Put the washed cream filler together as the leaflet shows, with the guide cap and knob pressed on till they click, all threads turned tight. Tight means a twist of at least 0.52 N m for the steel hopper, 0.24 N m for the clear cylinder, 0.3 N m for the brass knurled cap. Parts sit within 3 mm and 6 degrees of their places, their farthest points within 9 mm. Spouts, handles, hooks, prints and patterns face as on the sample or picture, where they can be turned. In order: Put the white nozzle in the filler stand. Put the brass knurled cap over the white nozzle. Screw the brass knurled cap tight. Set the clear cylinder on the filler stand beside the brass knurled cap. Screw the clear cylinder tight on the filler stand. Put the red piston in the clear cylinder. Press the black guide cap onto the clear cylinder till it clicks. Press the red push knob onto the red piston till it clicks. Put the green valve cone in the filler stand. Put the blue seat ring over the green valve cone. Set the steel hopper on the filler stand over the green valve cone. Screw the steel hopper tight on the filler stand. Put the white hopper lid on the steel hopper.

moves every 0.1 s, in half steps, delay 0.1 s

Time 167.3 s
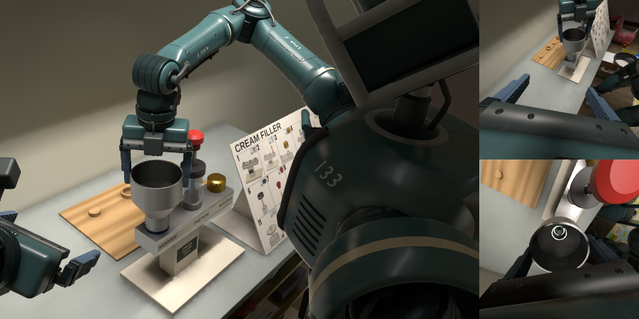C531 R468614414501600501600499502098e505548477 L444595353509556583593524474110e486609268

hold
hold
hold
R500500500500494500500
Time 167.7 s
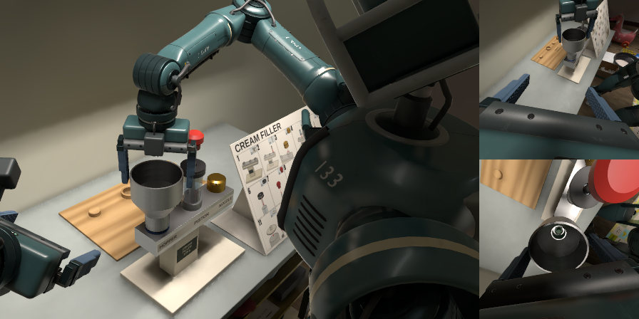C531 R468614413501600501600499501110e505548477 L444595353509556583593524474110e486609268

R500500500500472500500
R500500500500444500500
R500500500500418500500
R500500500500400500500
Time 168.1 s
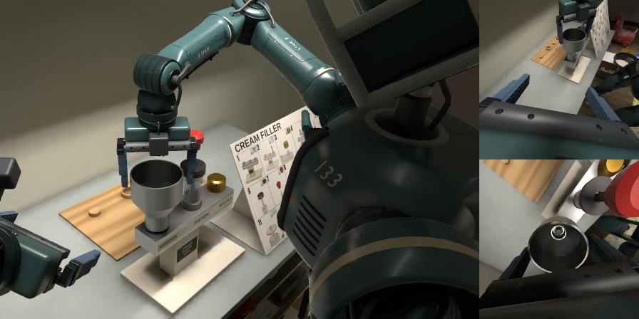C531 R468614413500600501593500538110e505550478 L444595353509556583593524474110e486609268

R498500501500392500500e499510503
R499500498500392500500
R499500498500392500500
R500500500500390500500
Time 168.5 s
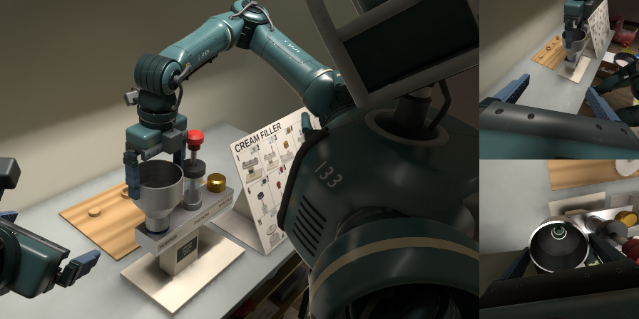C531 R468614413499600500538500593110e505553479 L444595353509556583593524474110e486609268

R498500501500392500500
R500500500500390500500e499510503
R499500498502392499500
R499500498500392500500
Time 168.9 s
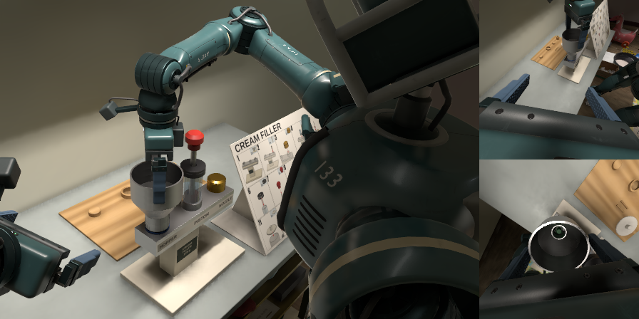C531 R468614413499600500460500591110e504556479 L444595353509556583593524474110e486609268

R500500500500392500500
R501500502500390500500
R502500499500390500500e497508499
R502500499500390500500
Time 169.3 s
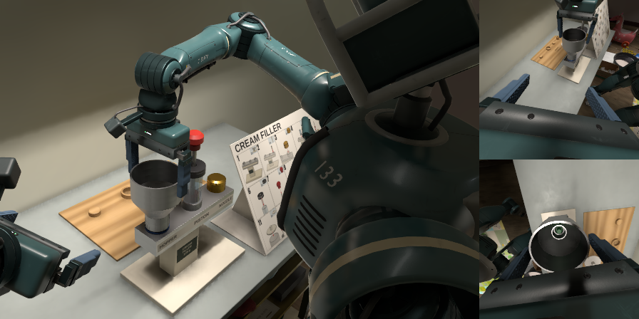C531 R468614413499600499406500535110e504559480 L444595353509556583593524474110e486609268

R502500499500390500500
R500500500502390499500
R500500500502390499500e497504499
R500500500500390500500
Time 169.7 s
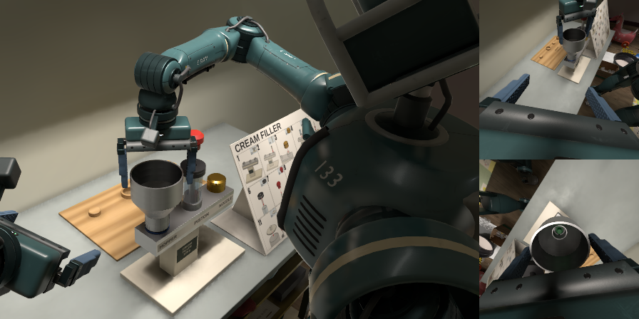C531 R468614413500600499410500457110e503561480 L444595353509556583593524474110e486609268

R500500500499390498500
R500500500499390498500
R500502500500392500500
R500500500500392500500e497506499
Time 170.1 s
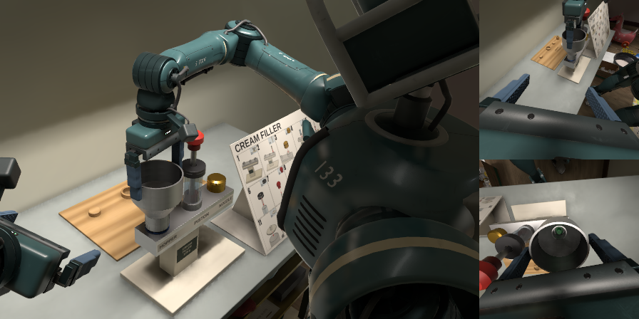C531 R468614413501600499469499405110e503564480 L444595353509556583593524474110e486609268

R501500502500392500500
R500500500500392500497
R500500500500406500500
R500500500502426499497
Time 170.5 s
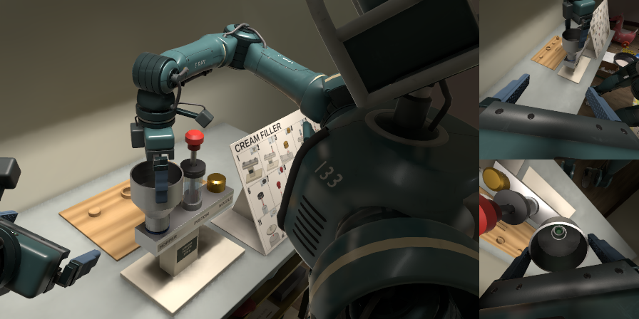C531 R468614413501600500542499409107e502565480 L444595353509556583593524474110e486609268

R500500500500460500500
R500500500500486500497
hold
R502500499500504500497
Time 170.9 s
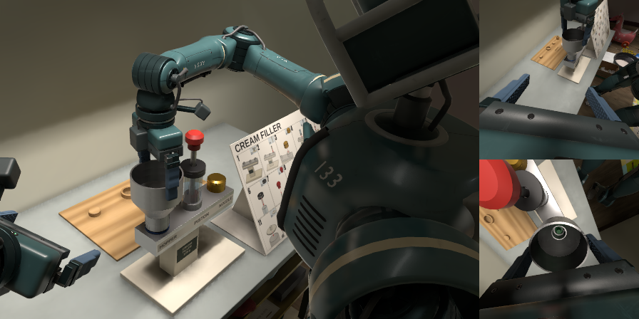C531 R468614413501600500558499419101e502566480 L444595353509556583593524474110e486609268

R502500499500528500500e502490499
R501502497500554500500
R501502497500582500500
R501502497500600500500
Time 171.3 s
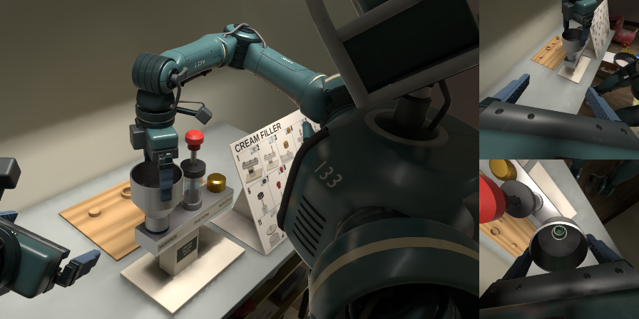C531 R468614413501600500527499404100e502565480 L444595353509556583593524474110e486609268

R501502497500608500500e503490501
R502502499500608500500
R502502499500608500500
R502502499500606500500e505486502
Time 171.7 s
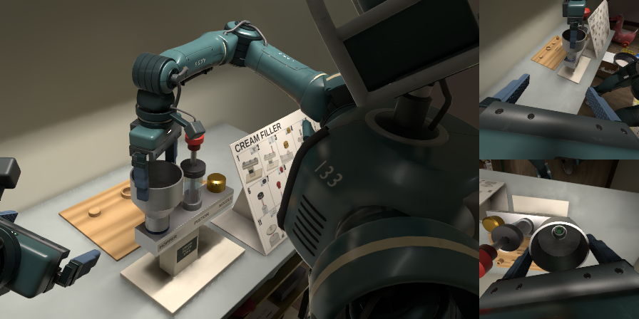C531 R468614413501600499450500414100e503563480 L444595353509556583593524474110e486609268

R500502500500606500500
R500502500501608502500
R500502500500608500500
R500500500500606500500
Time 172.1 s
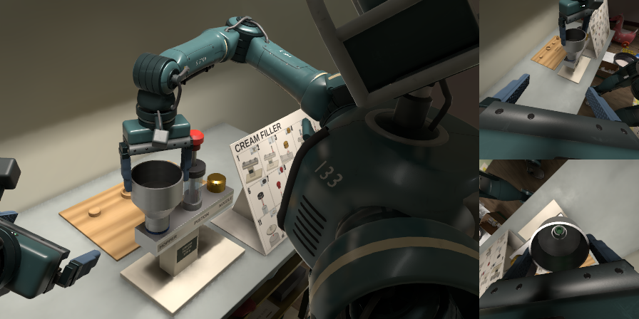C531 R468614413500600499404500474100e503561480 L444595353509556583593524474110e486609268

R500500500498608501500e504488500
R500500500501606502500
R501500502501606502500
R501500502501606502500e504486498
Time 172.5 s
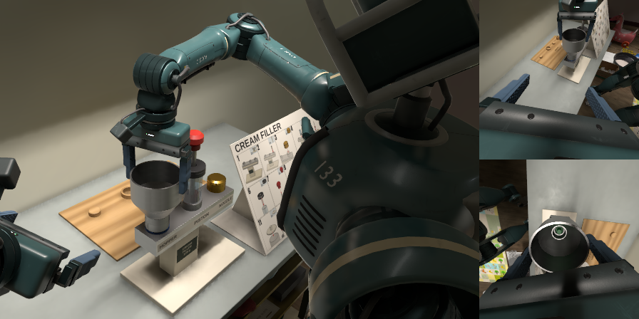C531 R468614413500600499413500549100e504558480 L444595353509556583593524474110e486609268

R503500501501608502500
R503500501501608502500
R503500501501606502500
R503500501501606502500e503482496
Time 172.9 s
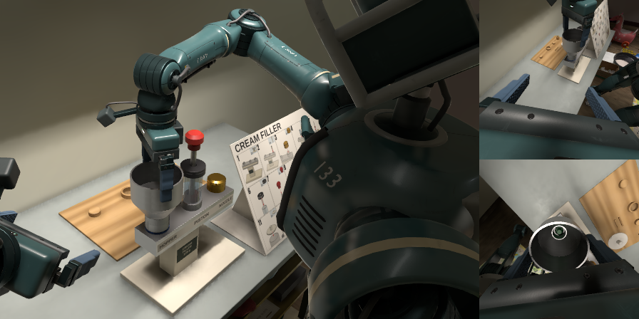C531 R468614413499600499474500596100e504556480 L444595353509556583593524474110e486609268

R503500501500606500500
R503500501500604500500
R503500501502590499500
R503500501500572500500
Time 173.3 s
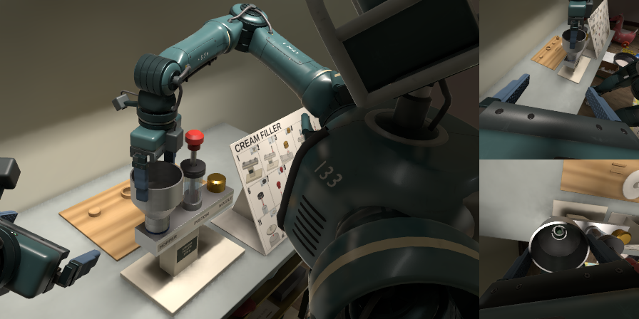C531 R468615413499600500544500590100e505553479 L444595353509556583593524474110e486609268

R503500501500544500500
R501500502502518499497
R499500503
hold
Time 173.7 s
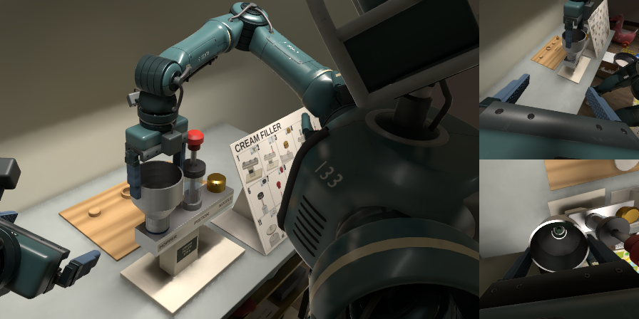C531 R468615413499600500560500580099e505553479 L444595353509556583593524474110e486609268

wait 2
R499500503502530499500e501488497
R499500503500552500500
R499500503500544500507
R499500503500524500507
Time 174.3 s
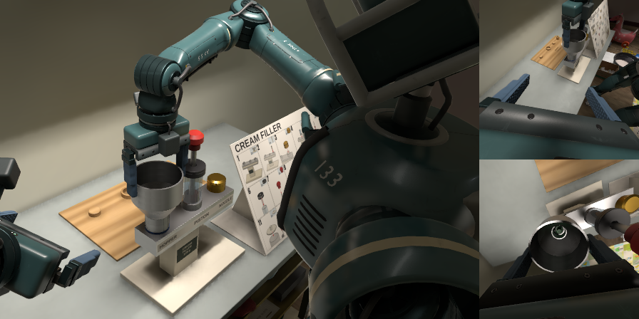C531 R468615413500600500576500565100e505552478 L444595353509556583593524474110e486609268

hold
hold
hold
hold
R501500502502516499506
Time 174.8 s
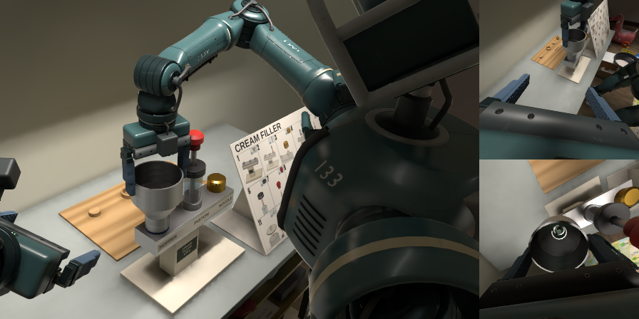C531 R468615413500600500578500563100e505552478 L444595353509556583593524474110e486609268

R501500502502528499500
R501498502502522499500
R501498502500510500500
hold
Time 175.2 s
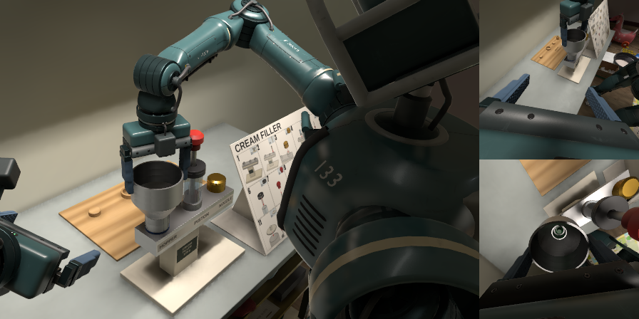C531 R468615413500600500585500553099e505551478 L444595353509556583593524474110e486609268

R501498502500502500506
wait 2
R501498502500516500505
R501498502500526500500
R501500502500524500500
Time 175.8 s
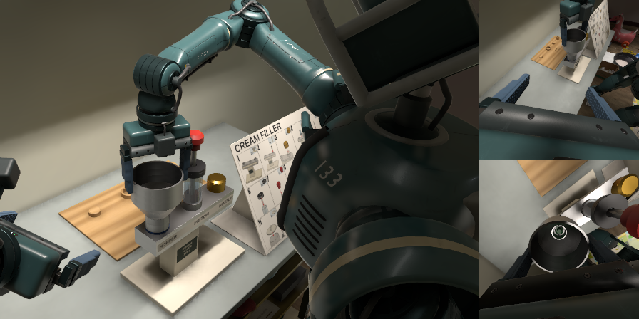C531 R468615413500600500587500549098e505551478 L444595353509556583593524474110e486609268

hold
hold
R501500502500516500512
hold
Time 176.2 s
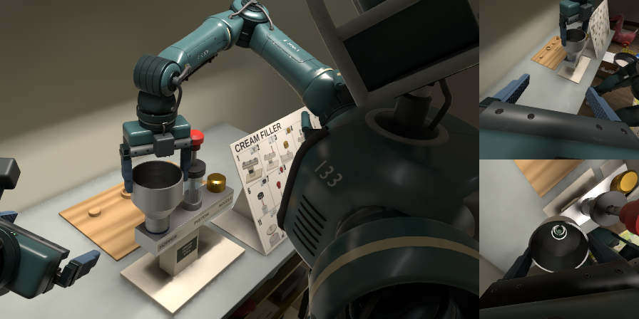C531 R468615413500600501589500546102e505551478 L444595353509556583593524474110e486609268

hold
hold
R500496500
R500482500
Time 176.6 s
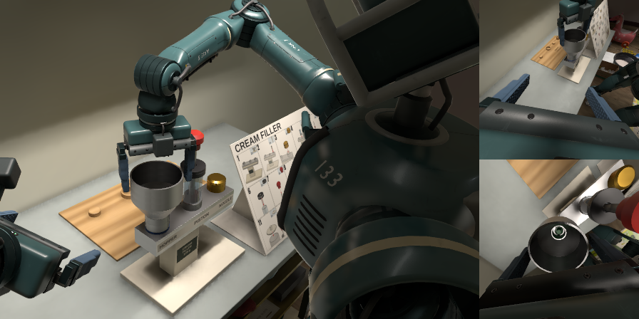C531 R468614414500600501591500541110e505551478 L444595353509556583593524474110e486609268

R500466500500500500500
R500446500
R499428503500500500460e515468495
R499414512502502504460e524462500
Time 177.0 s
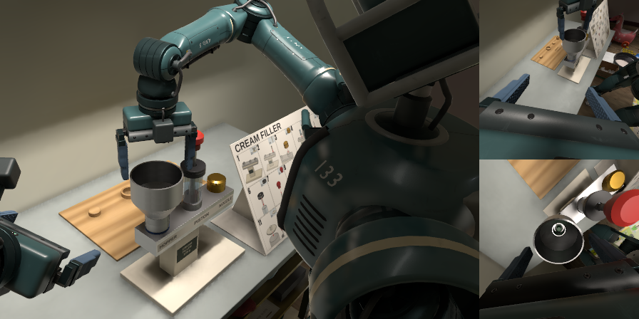C531 R468604414500600501591500541104e507546478 L444595353509556583593524474110e486609268

R500410524503504507460
R502424541503508512460
R502450556505510515460
R504478573508512516463
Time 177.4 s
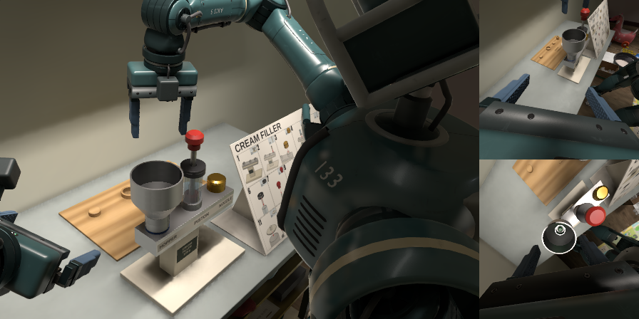C531 R469588422492600504593507537068e515542482 L444595353509556583593524474110e486609268

R503502585509514518500
R503526596512516521500
R506544601515518522500
R507556599517518521500
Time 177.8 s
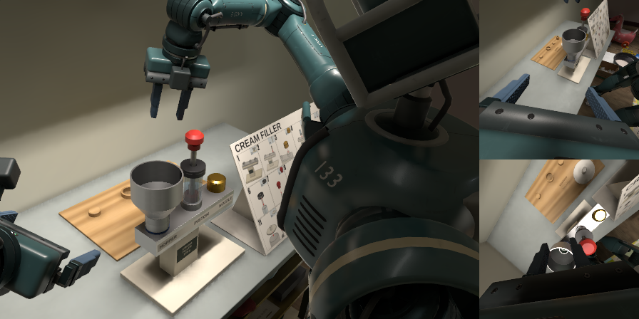C531 R469592441478597513595518527040e528550492 L444595353509556583593524474110e486609268

R507564599518520518500e562550537
R507568594518520514500
R508570591519522511500
R512574590519522507500
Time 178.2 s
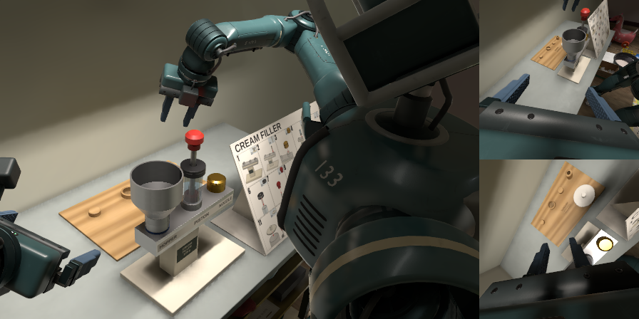C531 R471607462470591529595526515040e540561499 L444595353509556583593524474110e486609268

R513574587519522502500
R514578584517524499500
R513582583515524495500
R513584578511524490500
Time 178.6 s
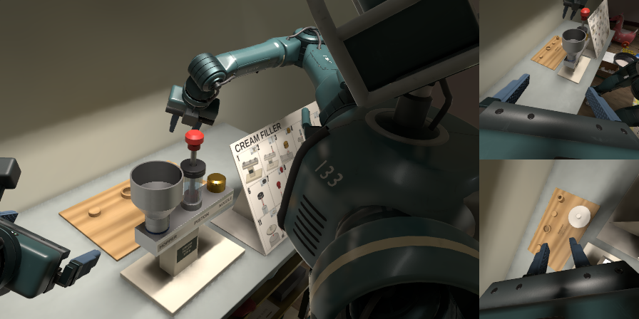C531 R473623480477587544597525502040e545569501 L444595353509556583593524474110e486609268

R515586573509524487500
R514590566507524483500
R515596559505524482500e468522498
R513600551503522483500e459524493
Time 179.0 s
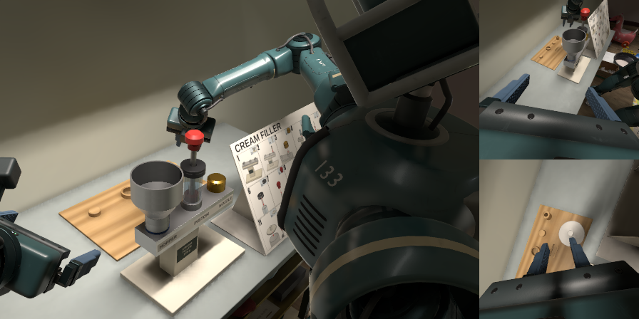C531 R476643494496586551598514485040e541572500 L444595353509556583593524474110e486609268

R513602542502522481500e449522491
R509592529501518484500e449528486 Le500502500
R508582516498516487500
R506562508498510492500
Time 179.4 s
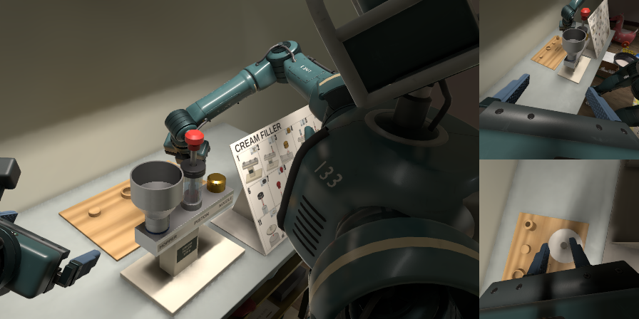C531 R478663501514585551596502471040e531578498 L444595353509556583593524474110e486609268

R502540504500506496500
R500520500
hold
hold
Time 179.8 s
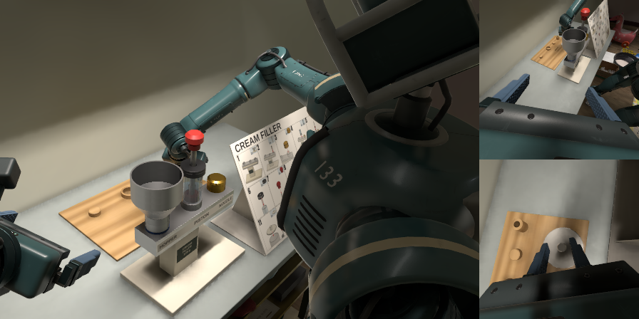C531 R478669501517585550595500468040e527580496 L444595353509556583593524474110e486609268

hold
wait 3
R503514501500500500497
R503528501
R503540501500498500497
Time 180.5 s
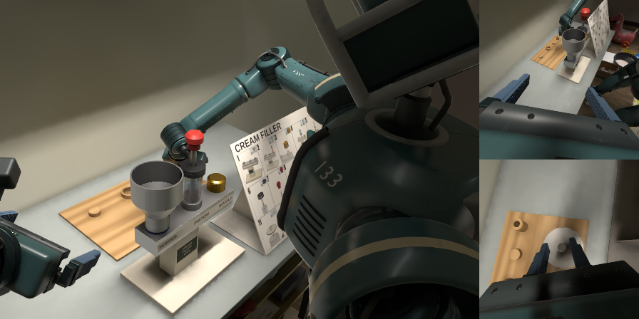C531 R479671502517585550595500468037e526582496 L444595353509556583593524474110e486609268

R500544500
R500538500498500501497
R500526500
R499514498500500500497
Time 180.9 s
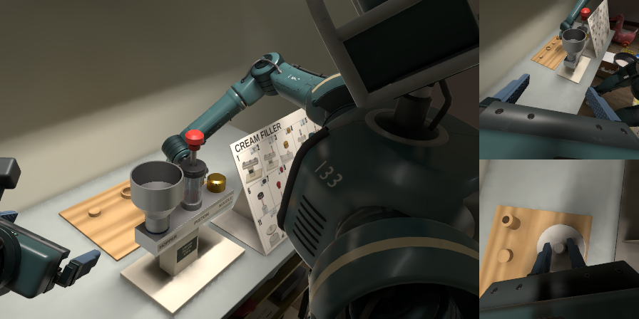C531 R479679502517585550595500469031e524585495 L444595353509556583593524474110e486609268

R500504500
R498500501500500500497
hold
R500500500500500500497
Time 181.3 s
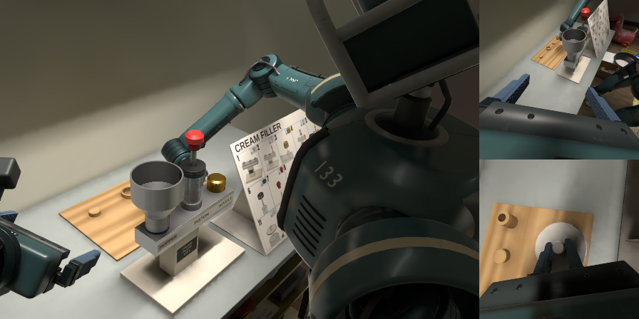C531 R478680502517585550595500469025e523585494 L444595353509556583593524474110e486609268

hold
R500500500500500500497
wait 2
R499484498
R496466495500498500500
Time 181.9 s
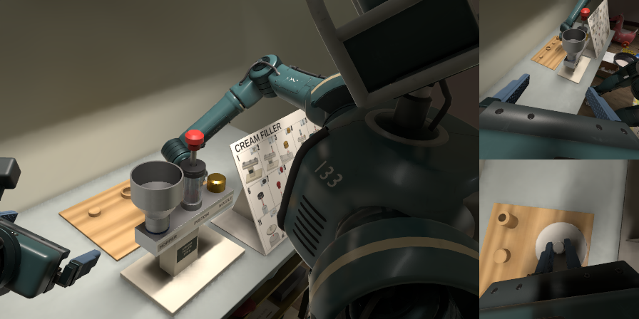C531 R478680502517585550595500469022e524585495 L444595353509556583593524474110e486609268

R480446485501496502500
R465434472501494502500e490476498
R447428459501490502500e473470491
R436428449503488501500
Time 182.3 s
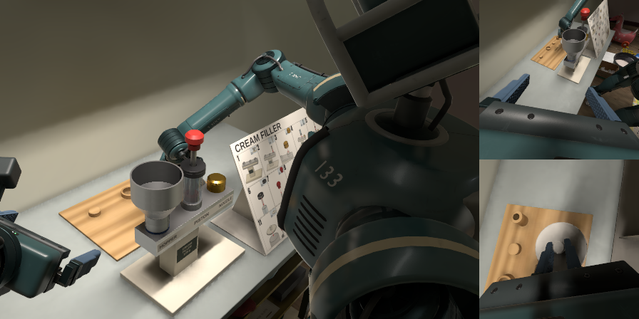C531 R473668498514585551596501472022e522580494 L444595353509556583593524474110e486609268

R430430445504486503500
R426432442502482504500
R428434441502480504500
R428432441502480504500
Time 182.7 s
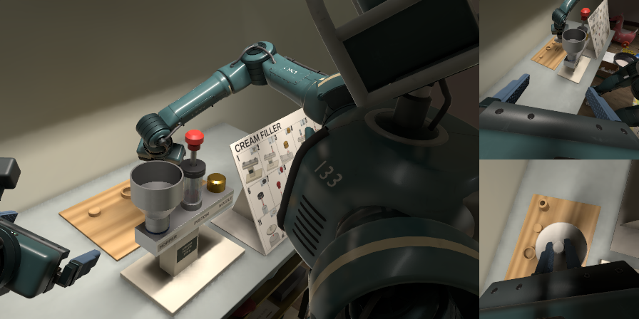C531 R458653486506584553599503484022e513575490 L444595353509556583593524474110e486609268

R431430440504478503500
R437428437504474505500
R446426433503472505500e469464473
R458422429503472505500
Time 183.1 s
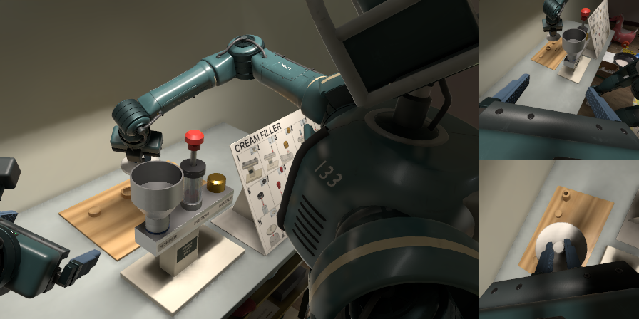C531 R445638473494583555600506502021e505569483 L444595353509556583593524474110e486609268

R471422425504470503500
R485422421504468503500
R497422419501466502500
R511420420501464502500
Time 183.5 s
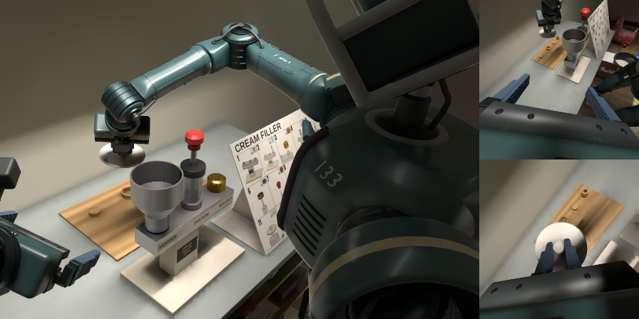C531 R439622456479582554597508525021e502561479 L444595353509556583593524474110e486609268

R525424422502464499500e504456489
R534428422502464499500
R543432422501462497500
R551436425500464496500
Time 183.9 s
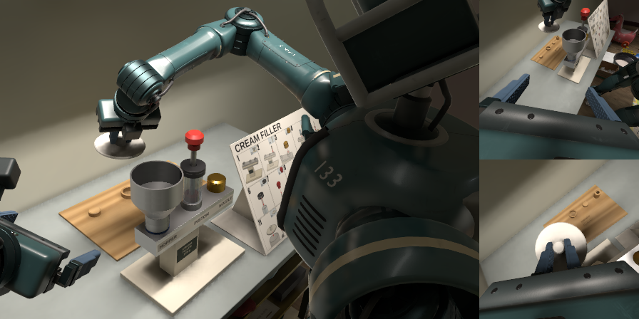C531 R445606440465581547586508550021e503553477 L444595353509556583593524474110e486609268

R558444426502464495500
R564452425501464493500
R570472433500466491500e504472489
R575490442501468493500e504478494
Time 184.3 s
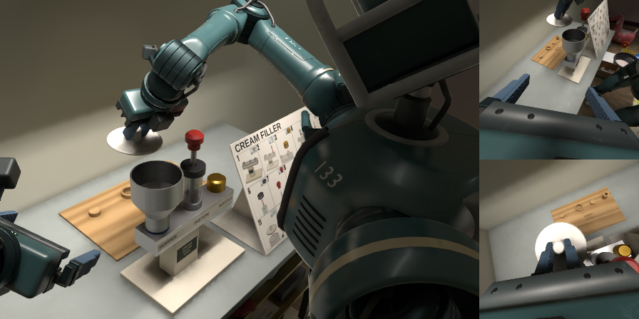C531 R458595424457582538570504572021e504546475 L444595353509556583593524474110e486609268

R570516460499472494500e504492498
R561534475499476494500
R544536490500484496500
R530528497500490496500
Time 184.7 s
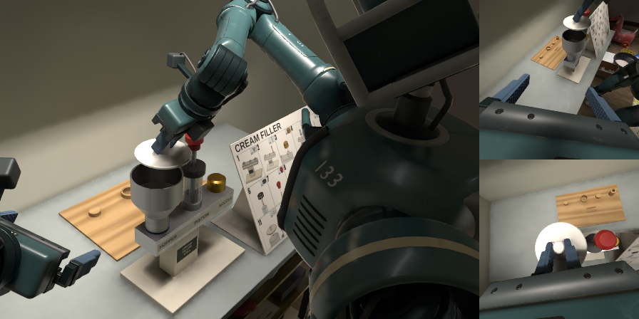C531 R472599417454584529554501584021e505546475 L444595353509556583593524474110e486609268

R513516500
R504506500
hold
hold
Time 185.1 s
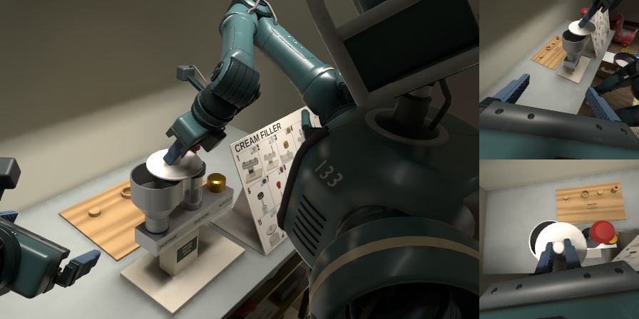C531 R475602417454584528552500585021e505547476 L444595353509556583593524474110e486609268

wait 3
R489500496
R480502494501500502500
R469506490
R466508489
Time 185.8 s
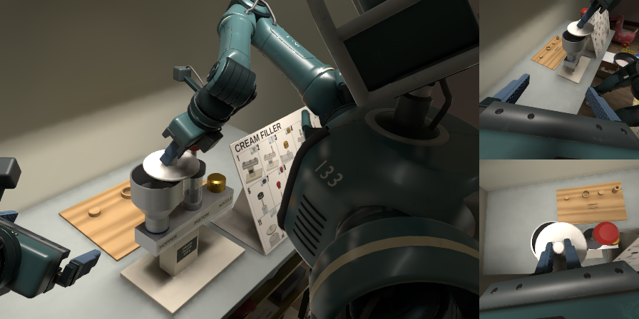C531 R472602416454584528552500585021e503548475 L444595353509556583593524474110e486609268

R474510492
R485510496
R495512498
R497514499
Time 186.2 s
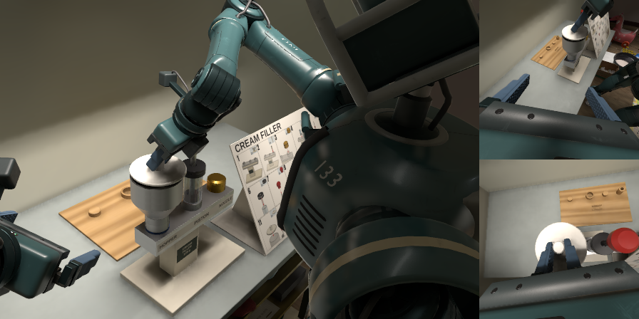C531 R467604415454584528552500585021e501549473 L444595353509556583593524474110e486609268

hold
hold
hold
R502500499500500500514
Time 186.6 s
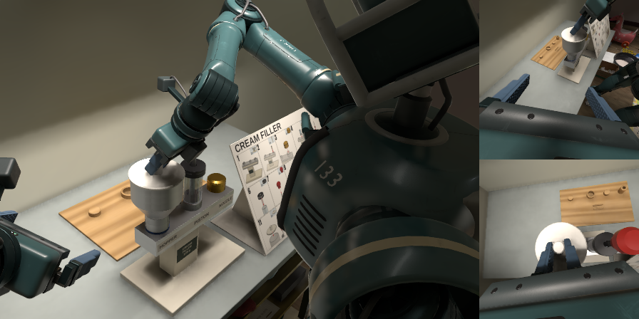C531 R467606414454584528552500585022e500550473 L444595353509556583593524474110e486609268

hold
hold
hold
R500492500
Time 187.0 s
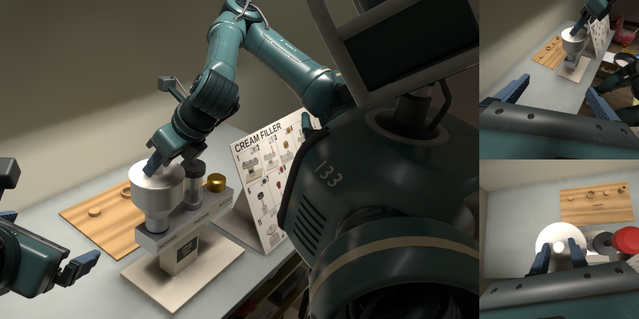C531 R467606414454584528552500585035e500550473 L444595353509556583593524474110e486609268

R500476500
R504456498500500500535
R510438493e516464497
R515426490e519456493
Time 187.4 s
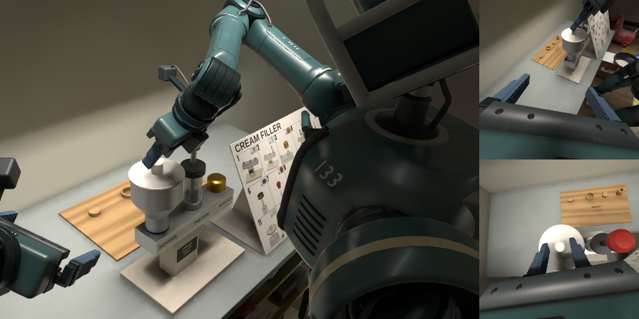C531 R468598414454584528552500586049e502546473 L444595353509556583593524474110e486609268

R521422488e527444487
R521430488e529444486
R515450490e522460490
R508470494
